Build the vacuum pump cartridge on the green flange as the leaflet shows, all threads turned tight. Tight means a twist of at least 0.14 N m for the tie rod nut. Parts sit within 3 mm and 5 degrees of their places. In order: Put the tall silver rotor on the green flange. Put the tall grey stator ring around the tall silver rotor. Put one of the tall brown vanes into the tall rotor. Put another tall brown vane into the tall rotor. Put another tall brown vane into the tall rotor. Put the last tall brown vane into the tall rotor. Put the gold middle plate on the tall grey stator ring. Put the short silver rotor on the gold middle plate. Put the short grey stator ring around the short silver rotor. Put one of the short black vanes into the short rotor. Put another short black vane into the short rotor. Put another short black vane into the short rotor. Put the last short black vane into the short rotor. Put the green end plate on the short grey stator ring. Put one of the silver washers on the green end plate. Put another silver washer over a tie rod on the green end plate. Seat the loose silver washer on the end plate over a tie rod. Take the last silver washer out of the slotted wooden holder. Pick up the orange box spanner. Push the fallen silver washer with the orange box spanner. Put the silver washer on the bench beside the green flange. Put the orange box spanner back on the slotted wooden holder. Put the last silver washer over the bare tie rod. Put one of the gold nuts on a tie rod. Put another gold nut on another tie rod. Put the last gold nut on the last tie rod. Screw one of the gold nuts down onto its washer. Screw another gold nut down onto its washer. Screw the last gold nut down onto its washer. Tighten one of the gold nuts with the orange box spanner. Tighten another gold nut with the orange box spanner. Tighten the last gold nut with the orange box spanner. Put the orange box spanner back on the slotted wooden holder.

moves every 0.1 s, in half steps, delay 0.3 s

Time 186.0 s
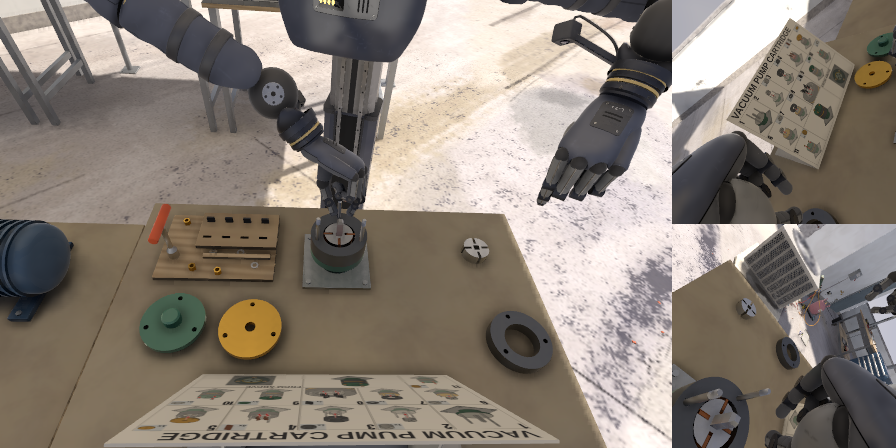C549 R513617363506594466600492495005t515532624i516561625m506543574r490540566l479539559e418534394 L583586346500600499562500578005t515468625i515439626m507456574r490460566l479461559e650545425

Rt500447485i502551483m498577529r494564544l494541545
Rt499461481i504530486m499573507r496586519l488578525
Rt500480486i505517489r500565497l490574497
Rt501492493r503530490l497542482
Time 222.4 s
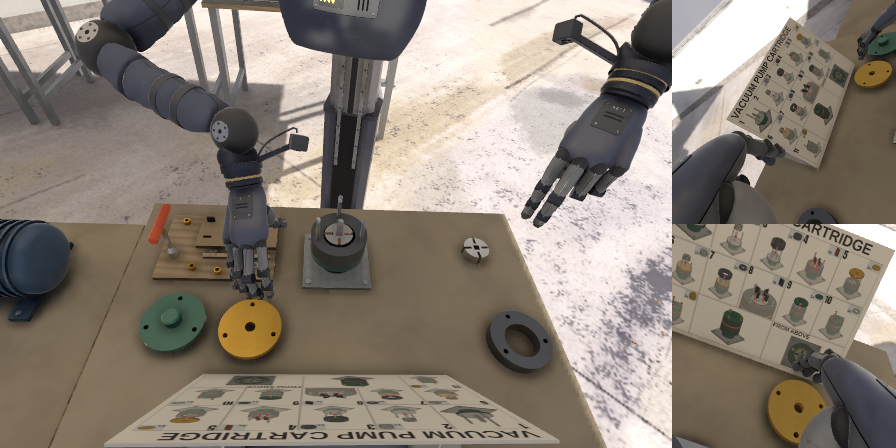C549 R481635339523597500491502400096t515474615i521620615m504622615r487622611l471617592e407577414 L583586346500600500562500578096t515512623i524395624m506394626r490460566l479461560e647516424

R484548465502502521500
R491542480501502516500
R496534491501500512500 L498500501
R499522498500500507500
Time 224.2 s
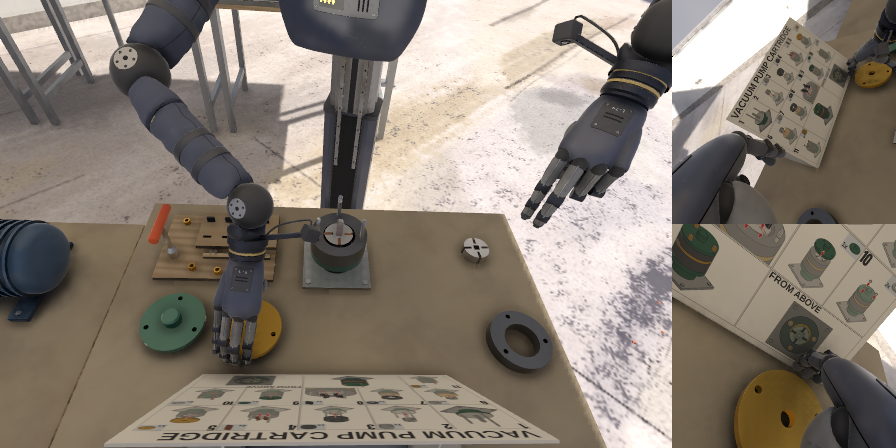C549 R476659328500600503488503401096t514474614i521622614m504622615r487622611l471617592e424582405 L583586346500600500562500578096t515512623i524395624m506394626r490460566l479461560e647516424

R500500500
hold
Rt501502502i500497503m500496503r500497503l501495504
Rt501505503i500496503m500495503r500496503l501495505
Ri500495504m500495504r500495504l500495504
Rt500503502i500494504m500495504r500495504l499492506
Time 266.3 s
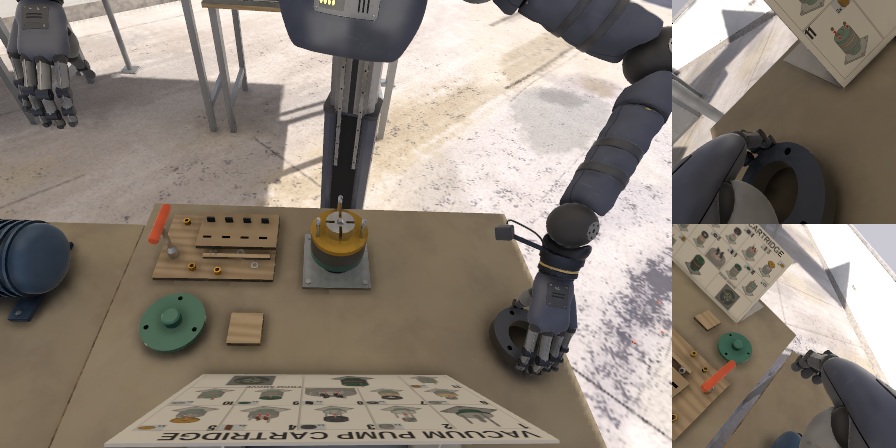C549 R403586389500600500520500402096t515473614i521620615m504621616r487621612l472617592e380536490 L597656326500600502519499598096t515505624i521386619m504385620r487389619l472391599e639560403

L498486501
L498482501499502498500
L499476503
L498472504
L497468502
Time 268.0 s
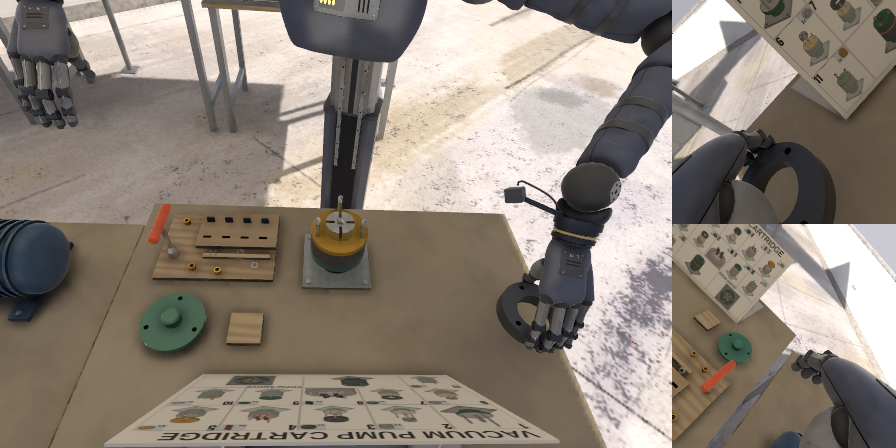C549 R403586389500600500520500402096t515473614i521620615m504621616r487621612l472617592e380536490 L593635328501600500523500597096t516505624i521386619m504385620r487389619l472391599e644550408

L465456519499504498500
L457458522498504501500
L454462524498504501500
L447466529500504500500
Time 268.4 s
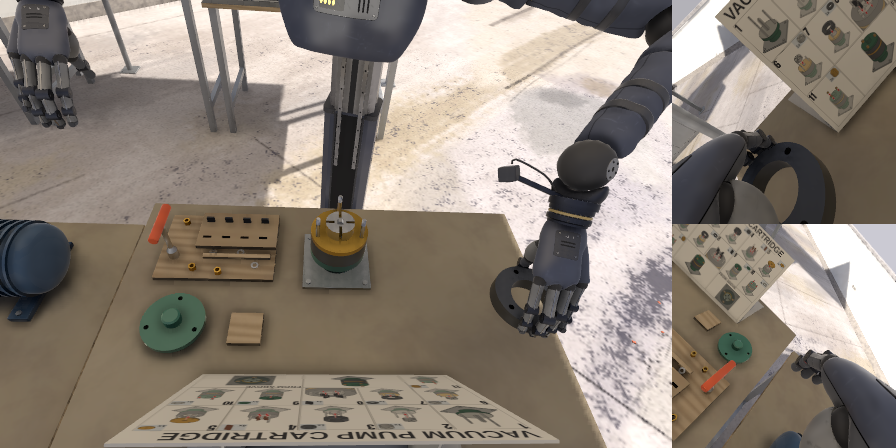C549 R403586389500600500520500402096t515473614i521620615m504621616r487621612l472617592e380536490 L587627332501600501526499597096t516505624i521386619m504385620r487389619l472391599e645548409

L442470532500504500500t498462501i499515505
L436476534499504498500
L433480536499504498500e484514472
L429480538500504500500
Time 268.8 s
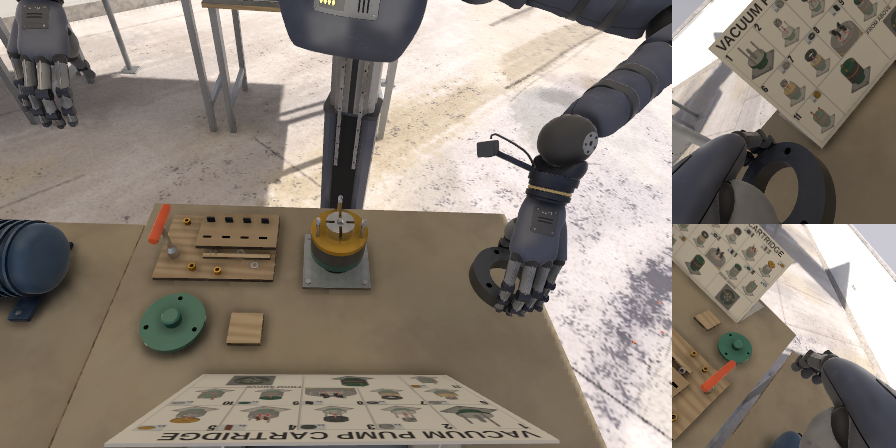C549 R403586389500600500520500402096t515473614i521620615m504621616r487621612l472617592e380536490 L574621338501600500529500596096t516505624i521386618m504385620r487389619l472391599e644549408

L428480539498504501500
L426484541500504500500
L426484541500504500500
L427482538499504498500
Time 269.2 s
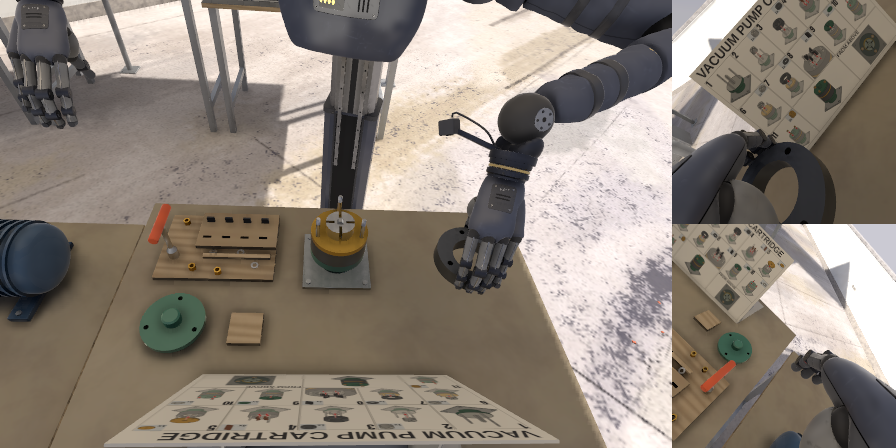C549 R403586389500600500520500402096t515473614i521620615m504621616r487621612l472617592e380536490 L560619345501600500531500595096t516505624i521386618m504385620r487389619l472391599e640553401

L431482537499504498500
L434484535498504501500e456530457
L439484534498504501500e453528459
L442484532500504500500e451528460
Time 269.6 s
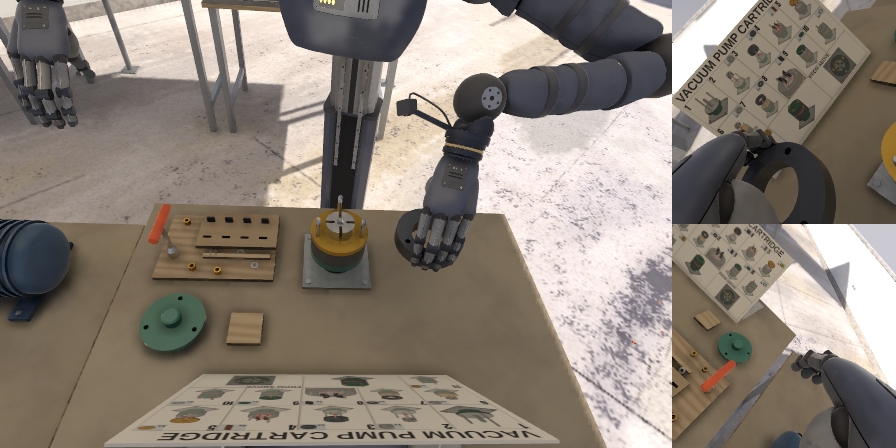C549 R403586389500600500520500402096t515473614i521620615m504621616r487621612l472617592e380536490 L543616354501600500534500594096t516505624i521386619m504385620r487389619l472391599e632562392

L445486530500504500500e449528464
L449488528499504498500e450526466
L453486527t497462501r500508502e451522468
L456486525500502500500e452520472
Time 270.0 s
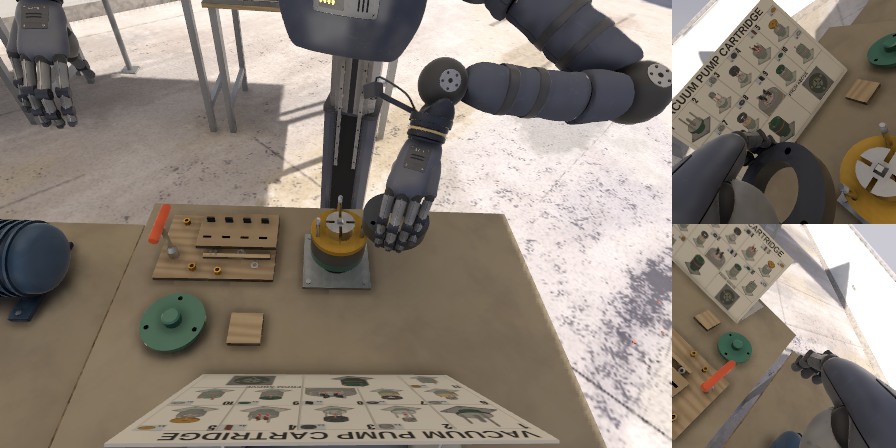C549 R403586389500600500520500402096t515473614i521620615m504621616r487621612l472617592e380536490 L530615361501600500537500593096t516505624i521386618m504385620r488389619l472391599e622569384

L460486523500504500500e455518477
L463488520i499514505r501509503e457514479
L467488520e460512481
L471490517498502501500e463510484
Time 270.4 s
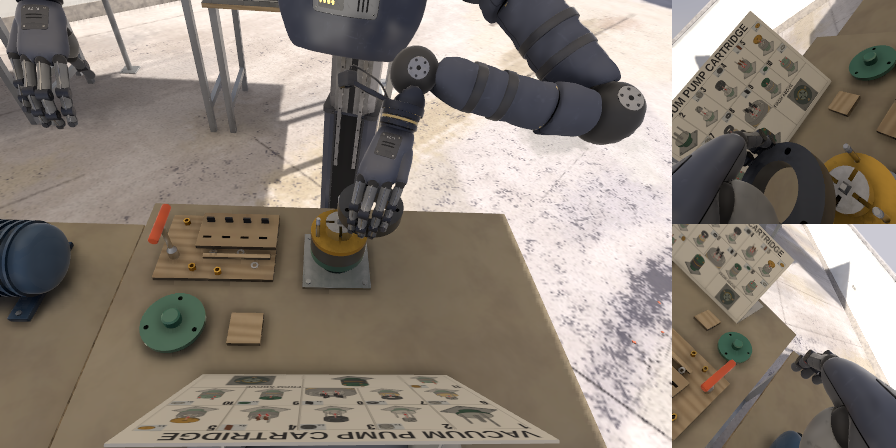C549 R403586389500600500520500402096t515473614i521620615m504621616r487621612l472617592e380536490 L521613366502600500539499592096t515505624i521386619m504385620r487389619l472391599e611574378

L472492516r501507502e467510486
L477496513e472510490
L483500511499502498500e478508493
L488506508e488508496
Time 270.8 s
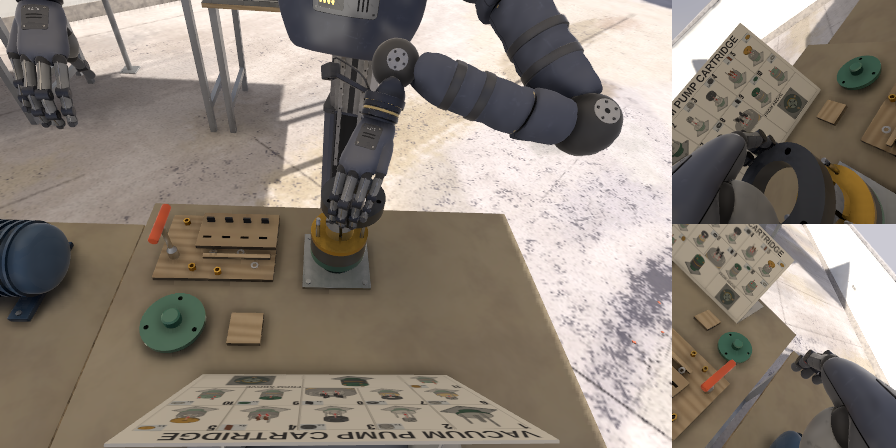C549 R403586389500600500520500402096t515473614i521620615m504621616r487621612l472617592e380536490 L515613369501600499539500592096t515505624i521385619m504385620r487389619l472391599e603577375

L493508504e496508501
L499508503e501504502
L501504502e506502501
Le502498499
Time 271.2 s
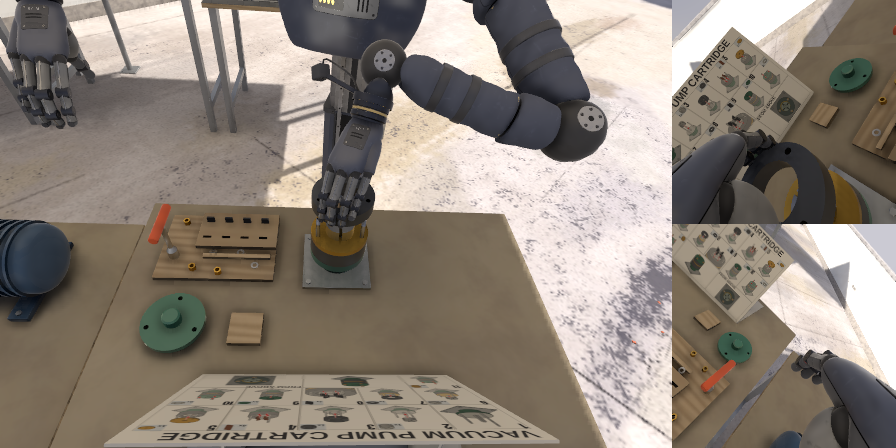C549 R403586389500600500520500402096t515473614i521620615m504621616r487621612l472617592e380536490 L512616370502600499540500592096t515505624i521385619m504385620r487388619l472391599e600579374

hold
L499492503
hold
hold
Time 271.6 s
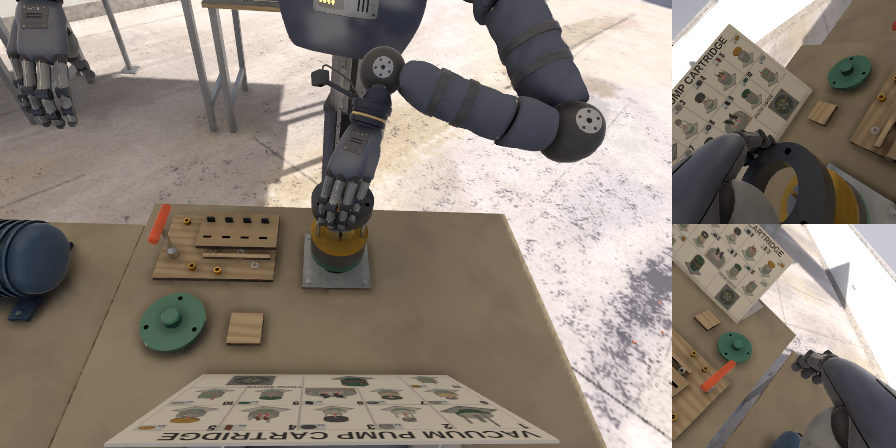C549 R403586389500600500520500402096t515473614i521620615m504621616r487621612l472617592e380536490 L512617370502600499540500592096t515505624i521385619m504385620r487388619l472391599e600579375

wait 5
L501502502498502501500
L501510502499502503500
L504508502
L501502502
L500500500
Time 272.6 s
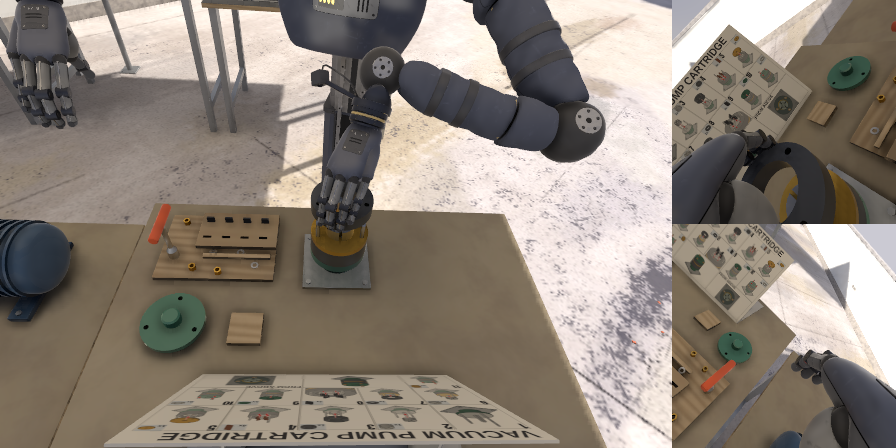C549 R403586389500600500520500402096t515473614i521620615m504621616r487621612l472617592e380536490 L512619370501600499541500591096t515505624i521385619m504385620r487388619l472391599e601580376

L498500501
L499500503
L499500503
L501502502
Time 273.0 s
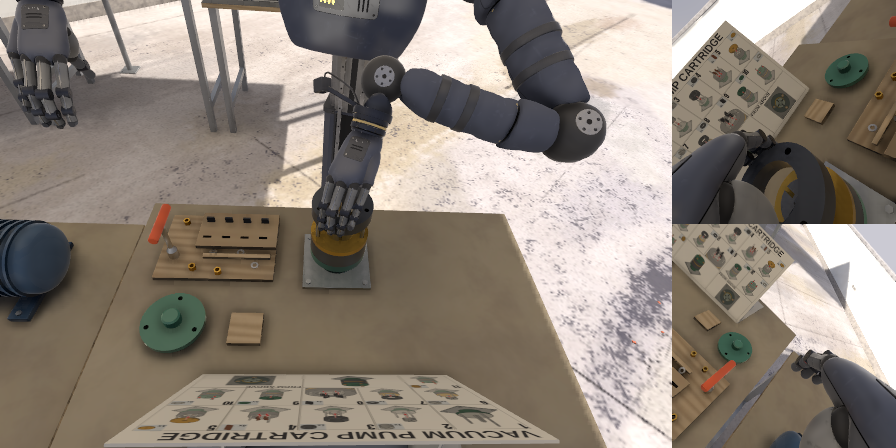C549 R403586389500600500520500402096t515473614i521620615m504621616r487621612l472617592e380536490 L512621370501600500541500591096t515505624i521385619m504385620r487388619l472391599e602581376

L501504502i498514504m501515503r501508502
L501504502
L499504503
L499502503i499513504r501509503
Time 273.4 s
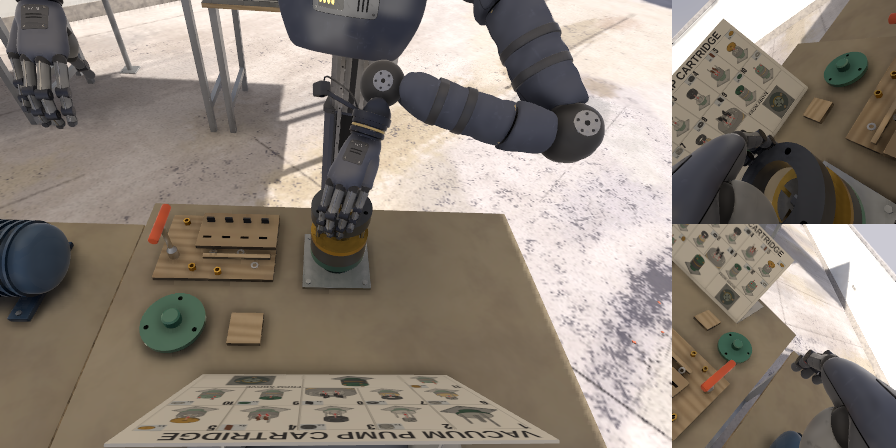C549 R403586389500600500520500402096t515473614i521620615m504621616r487621612l472617592e380536490 L512623370501600499541500591096t515505624i521386619m504385620r487388619l472391599e602582377

L500500500
hold
L501496502r501507502
hold
